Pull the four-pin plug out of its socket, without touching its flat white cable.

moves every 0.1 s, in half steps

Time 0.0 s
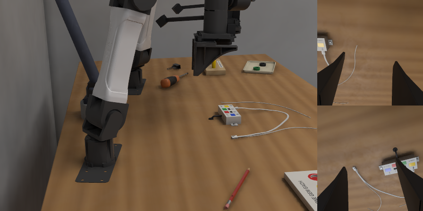C519 R521578543499600500507500600075 L533577597498600500507500600075

L500500500500500500490
L512508485500498498500
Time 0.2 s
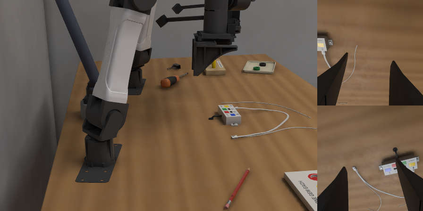C519 R521578543499600500507500600075 L533577597499600500507501600065

L529522463500494496484
L546538439500490496500
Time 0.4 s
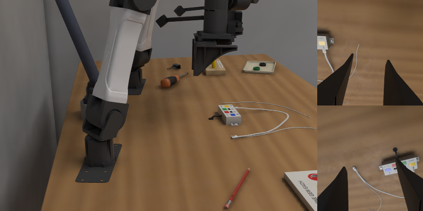C519 R521578544499600500507500600075 L536579594499600500505500600050

L556552418499488494485
L557562410499488494500
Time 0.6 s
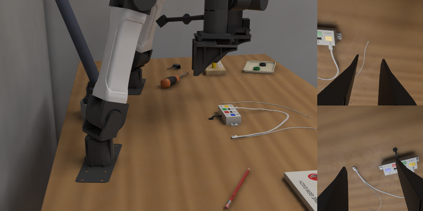C519 R521578544499600500507500600075 L540582589500600500502500600035

L553568410499486494491
L547574413499486496500
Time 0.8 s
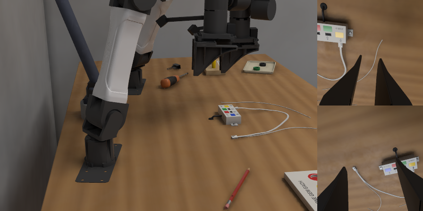C519 R521578544499600500507500600075 L545590579502600499497501600026

L543580417499486496500
L535578430499490496500
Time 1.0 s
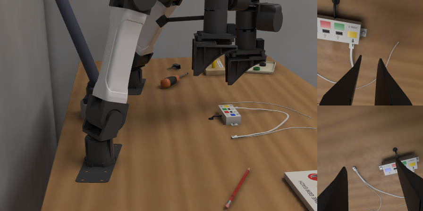C519 R521578544499600500507500600075 L549597572503600498493502600026

L527568443498492498500
L519548464
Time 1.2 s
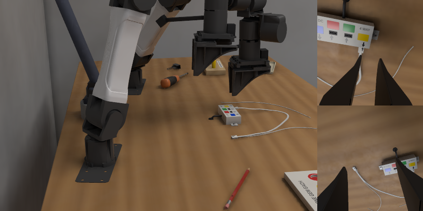C519 R521578544499600500507500600075 L551602567503600498491503600026

hold
L505512489500498498500
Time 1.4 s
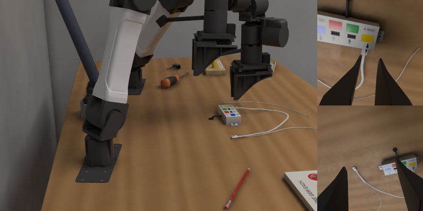C519 R521578544499600500507500600075 L551604567503600498490503599026

hold
hold
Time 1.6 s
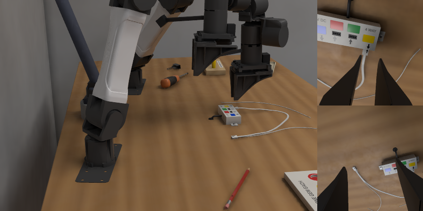C519 R521578544499600500507500600075 L551604566504600497490503599026

L505510491500500500500
L506514483498500502500
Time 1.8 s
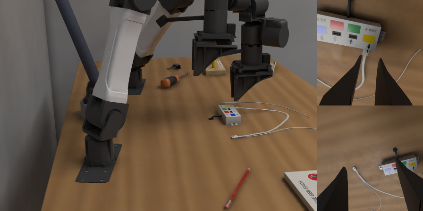C519 R521578544499600500507500600075 L552604566503600497490503599026

L504524482
L497534488500500504500
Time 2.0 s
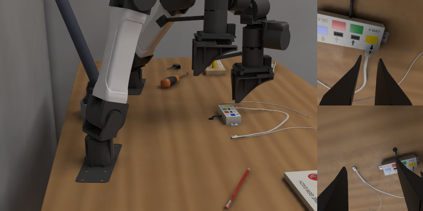C519 R521578544499600500507500600075 L552606565503600497490503599026

L495536491
L493538495501498504500
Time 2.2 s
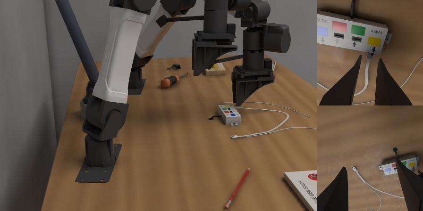C519 R521578544499600500507500600075 L552608564503600496490504599026

L492536497
L492532499
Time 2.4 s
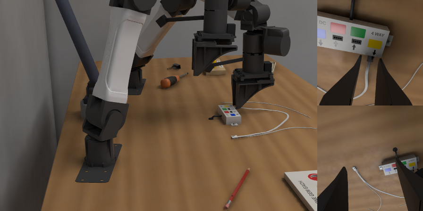C519 R521578544499600500507500600075 L552610564503600497489504599026

L490526499
hold
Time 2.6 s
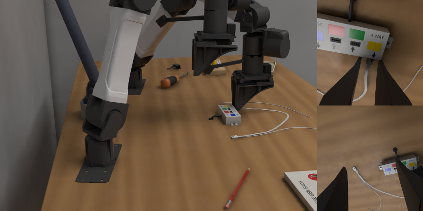C519 R521578544499600500507500600075 L552611564503600497489503599026

L492516497
hold
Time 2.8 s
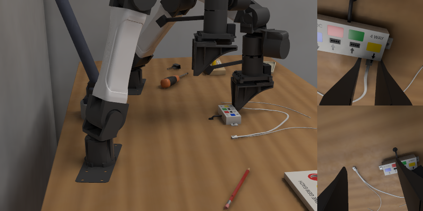C519 R521578544499600500507500600075 L552611564503600497489503599026

L494512497500500504490
L496510498
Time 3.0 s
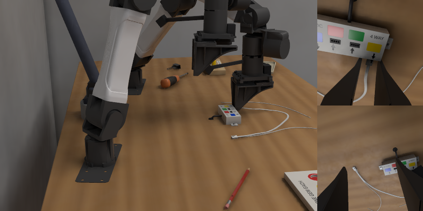C519 R521578544499600500507500600075 L552611564502600497489504599016

L498504498500500502500
L498502498500500500491
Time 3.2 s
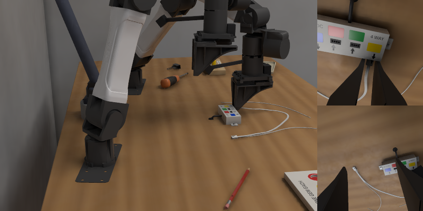C519 R521578544499600500507500600075 L552611564502600497489504599009

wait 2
L516498504500498496500
L541492511502496486500
L559486513500494480500
L574482517501492474500
L586478521502492470500
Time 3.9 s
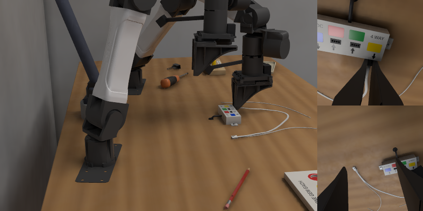C519 R521578544499600500507500600075 L553611565504600497489503599009

L596476526502490466500
L600474526502488464500
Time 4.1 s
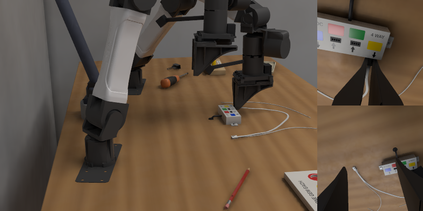C519 R521578544499600500507500600075 L555611566505600498488503599009

L602472527
L574476519501492474500
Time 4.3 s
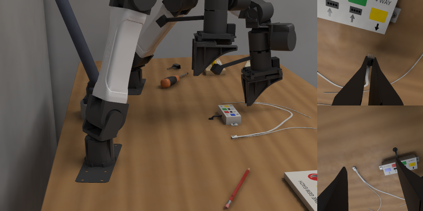C519 R521578544499600500507500600075 L564609569515599499483504599009

hold
hold
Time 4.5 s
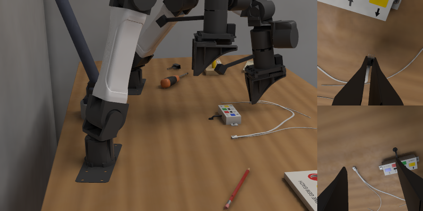C519 R521578544499600500507500600075 L565608569518598500483503598009

L510494497499502494500
hold
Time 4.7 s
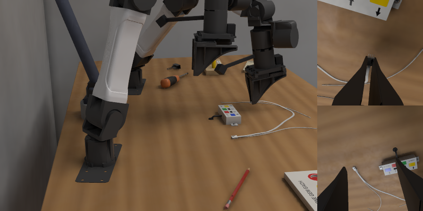C519 R521578544499600500507500600075 L566608569518598499483504598009

hold
L504498499
L502514498502504500500
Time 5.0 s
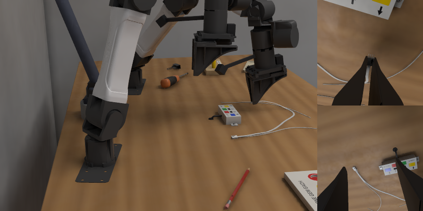C519 R521578544499600500507500600075 L566608569519598499483504598009

L498532498502506502500
L497540496501506504500
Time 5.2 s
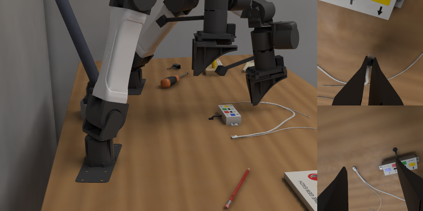C519 R521578544499600500507500600075 L566610569518598498485504599009

L495540493
L493536495501504504500
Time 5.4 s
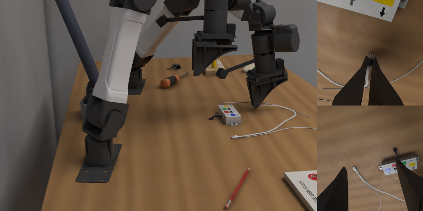C519 R521578544499600500507500600075 L566612568518598498485505599009

L490530499
L490524499501504504500
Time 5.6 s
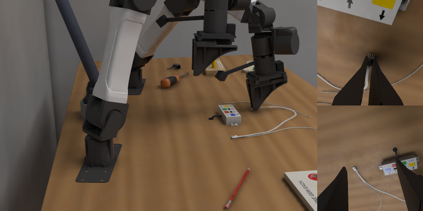C519 R521578544499600500507500600075 L566613568518598498486504599009

L492520499
hold
hold
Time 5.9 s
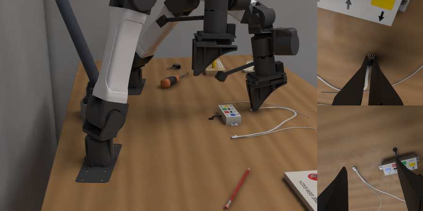C519 R521578544499600500507500600075 L566613568518598498486504599009

L492516497502504502521
hold
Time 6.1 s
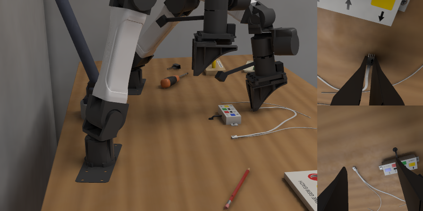C519 R521578544499600500507500600075 L566613568518598498486504599022

hold
hold
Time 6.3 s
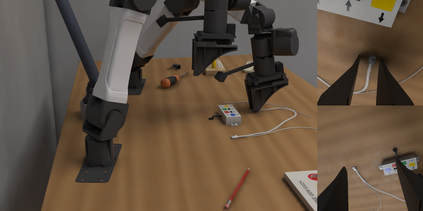C519 R521578544499600500507500600075 L566614568518598498486504599030

L494494497500500502510
L495460491498500500500
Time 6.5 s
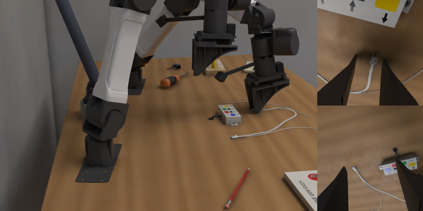C519 R521578544499600500507500600075 L566613567518598497486505599040

L492430497500498498510
L497406496499498494500
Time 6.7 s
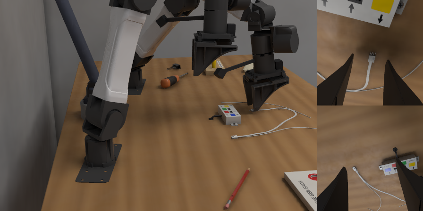C519 R521578544499600500507500600075 L565610568517599499486504599050

L494400497
L494404497
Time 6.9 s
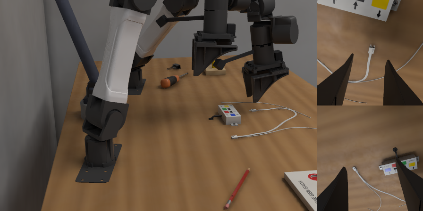C519 R521578544499600500507500600075 L564603568517599499486503599050

L494422497
hold
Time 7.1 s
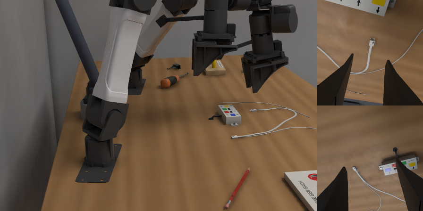C519 R521578544499600500507500600075 L563597568518598498486504599050

L498470498
hold
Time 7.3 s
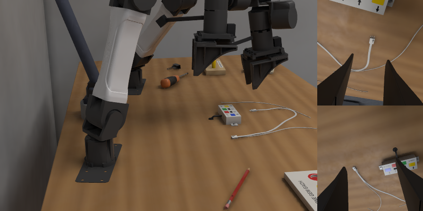C519 R521578544499600500507500600075 L563595568518598498486504599050

L500480496
hold
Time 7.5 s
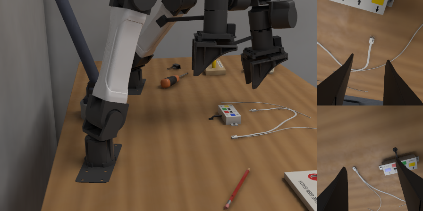C519 R521578544499600500507500600075 L563595568518598498486504599050

hold
hold
